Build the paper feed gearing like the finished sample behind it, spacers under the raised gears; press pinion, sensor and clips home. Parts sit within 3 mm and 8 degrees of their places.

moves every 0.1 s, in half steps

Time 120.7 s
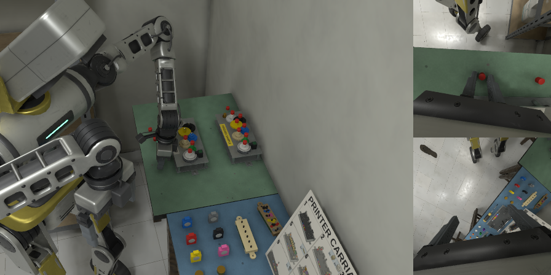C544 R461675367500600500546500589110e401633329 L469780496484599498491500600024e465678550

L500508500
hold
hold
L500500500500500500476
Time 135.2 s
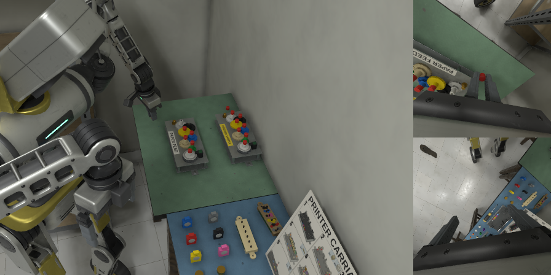C544 R460676367500600500546500589110e401632329 L460762542512599510440499580014e415651555

L579450497500468500500e539482501
L592476496500468500500
L595494495501468498500
L582506494501474498500
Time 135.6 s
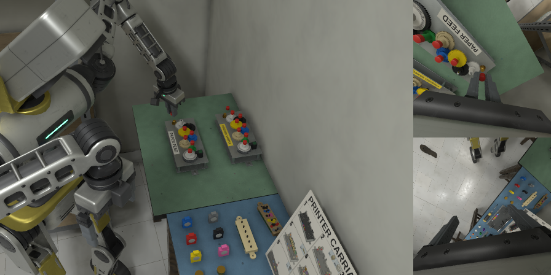C544 R461675367500600500546500589110e401632329 L480758541510599512422500563014e426652557

L561512497500480500500
L533510500
L511504501501496498500
hold
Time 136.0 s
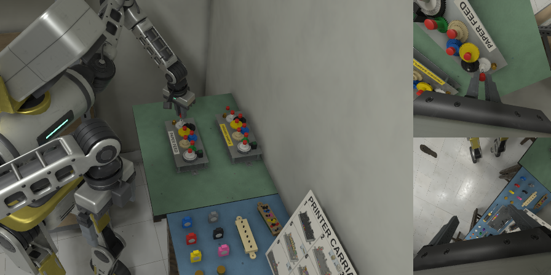C544 R461675367500600500546500589110e401632329 L486760541509599513418500557014e433657558

hold
L498510499
L498520499
L499522502
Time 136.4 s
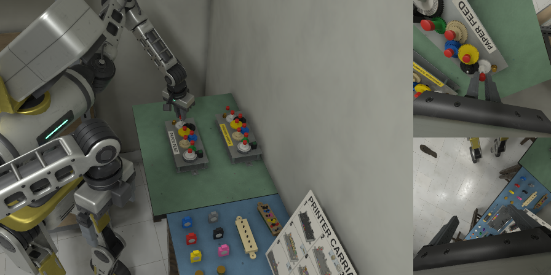C544 R461675367500600500546500589110e401632329 L486763541509599513418500557014e435658558

L499522502
L500528500
L500532500
L498514499
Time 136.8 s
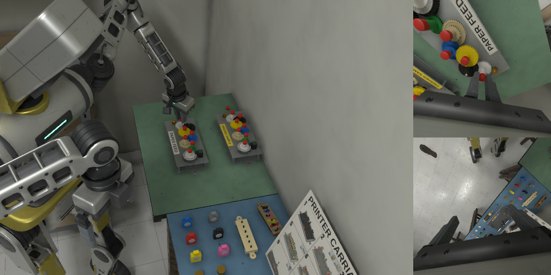C544 R460675367500600500546500589110e401632329 L486765541510598515418500557014e437659558

L498498499
L498494499
hold
hold
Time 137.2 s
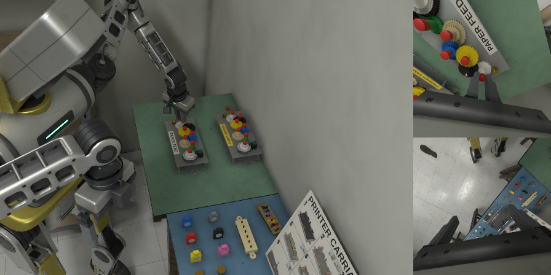C544 R461675367500600500546500589110e401633329 L486765541509599514418500557014e437659558

hold
L500494500499500502510
hold
L498496499500500500500
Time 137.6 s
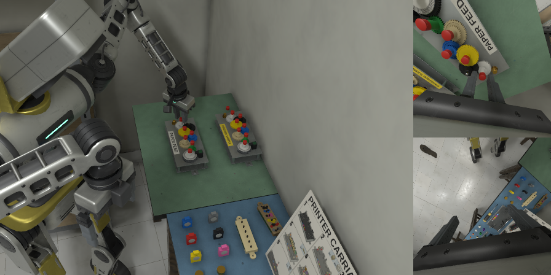C544 R460675367500600500546500589110e401632329 L486764541509599513418500557024e436658558

hold
L499496502
L505468504500502500500e476492500
L513444510500506500500
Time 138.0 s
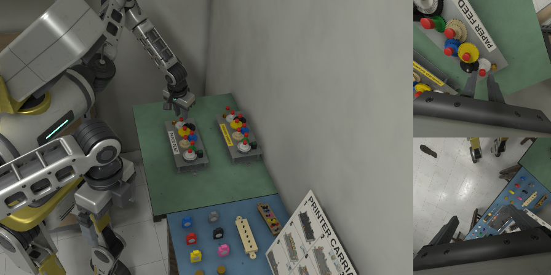C544 R461676367500600500546500589110e401633329 L486760541509599513419500558024e434657558

L540454532500514500500
L569480556500520500500
L585496568500522500500
L587500569500524500500
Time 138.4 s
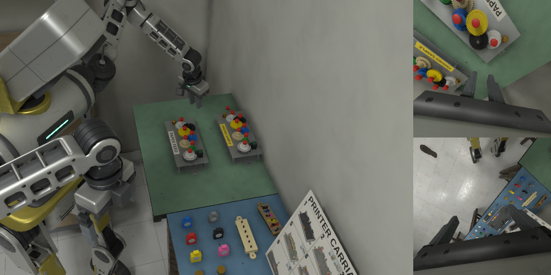C544 R461675367500600500546500589110e401633329 L501755554511599512428500569024e436658558

L585502568500526500500e546540501
L585504568500524500500
L585510568500524500500
L582522566501524498500
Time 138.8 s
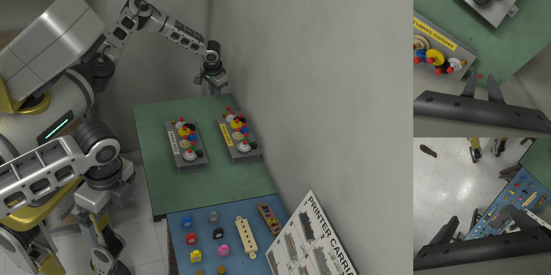C544 R461675367500600500546500589110e401632329 L520757568512599508442501581024e448666557

L575542563501524498500
L565558554502524501500
L545564536503522499500
L522562519503516499500
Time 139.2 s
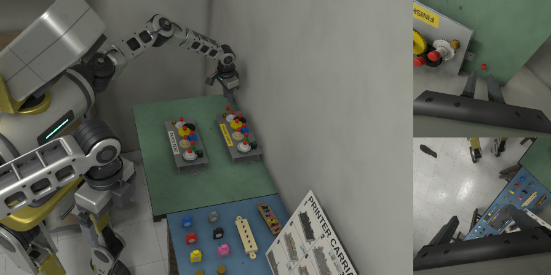C544 R461676367500600500546500589110e400632329 L532769578514599506456501590024e466677550

L504538511503508499500
L500514504
hold
hold
hold
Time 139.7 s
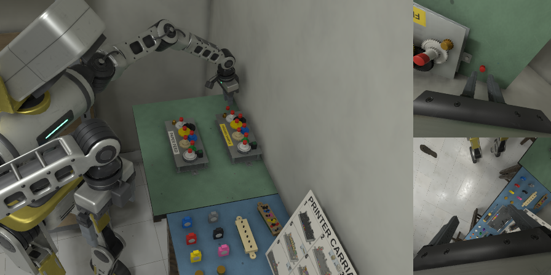C544 R461675367500600500546500589110e401632329 L532772579514599507458500591024e469680548

hold
L500520500
L500540500
L498540499
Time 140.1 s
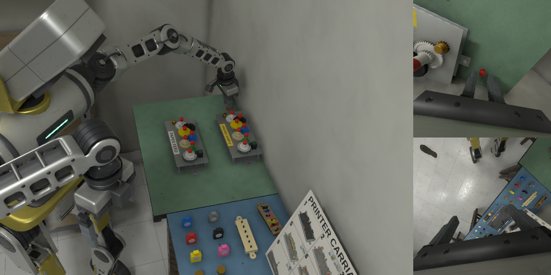C544 R461675367500600500546500589110e401632329 L532778579514599507458500591024e471682546

L500528500
L500516500
L500508500
hold
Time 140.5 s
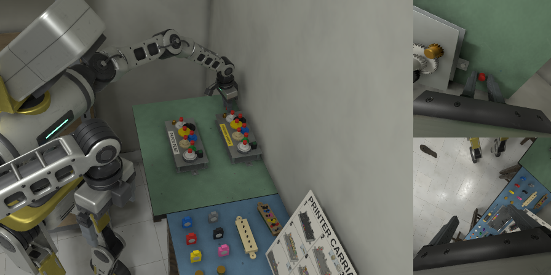C544 R461675367500600500546500589110e401632329 L532781579514599507458500591024e473686544

hold
L501500498500500500476
hold
L500500500
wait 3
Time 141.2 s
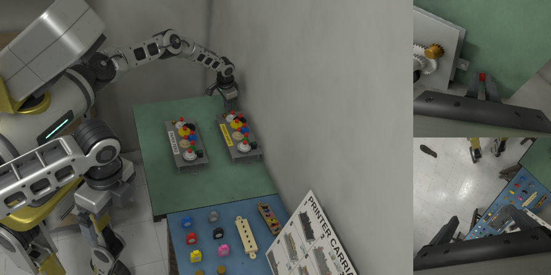C544 R461675367500600500546500589110e401632329 L532781578514599507458500591014e473686544

L498468499500502500500
L495436496500506500500
L482418483499506502500
L468420465499506502500
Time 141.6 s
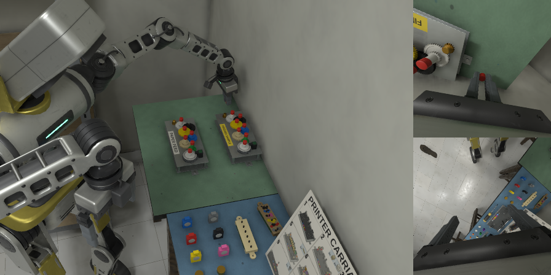C544 R461675367500600500546500589110e401632329 L530770577514599506461500592014e466677550

L454432448500508500500
L440452435500508500500e417458532
L432472427500508500500e426466523
L429488424497508501500
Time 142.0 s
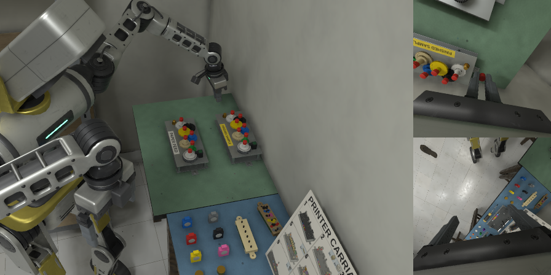C544 R460675367500600500546500589110e401632329 L518758564515599506466499594014e448667557

L428498423497508501500
L428502423499508502500
L429504421499508502500
L429506424497506501500
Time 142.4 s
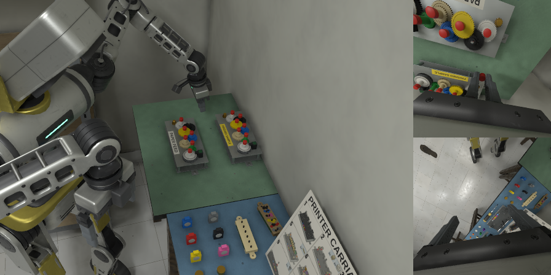C544 R461675367500600500546500589110e401632329 L503758547515599505471499596014e438660558

L442510436497506501500e478488501
L456512453e487498500
L477508474500502500500
L491504491
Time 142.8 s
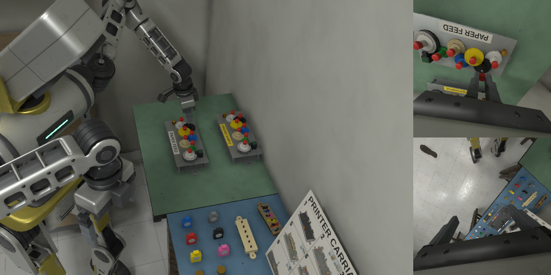C544 R460676367500600500546500589110e401633329 L493759536516599504474500597014e435659558

hold
hold
L500510500
L500520500
